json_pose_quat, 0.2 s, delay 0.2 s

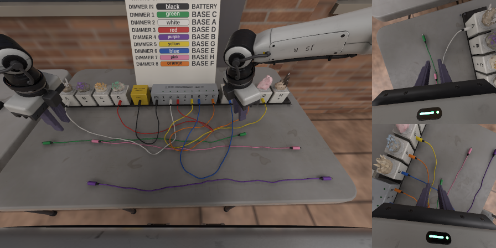R 496 -196 107, 12 -30 -95, -96 -28 -3, 26. L 449 430 109, 6 26 -96, 99 -10 4, 26. Base. Head 0 53. Camera 145 0 505, 61 0 -80, 0 -100 0
{"right": {"position": [0.496, -0.196, 0.107], "rotation": [0.086, 0.788, -0.593, 0.139], "gripper": 0.026}, "left": {"position": [0.449, 0.430, 0.109], "rotation": [0.075, -0.734, -0.665, -0.111], "gripper": 0.026}, "base": [0.000, 0.000, 0.000], "head": [0.001, 0.919]}

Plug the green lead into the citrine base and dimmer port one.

{"right": {"position": [0.475, -0.190, 0.095], "rotation": [0.124, 0.731, -0.657, 0.137]}, "left": {"position": [0.428, 0.502, 0.098], "rotation": [0.111, -0.667, -0.730, -0.100]}, "head": [0.004, 0.919]}
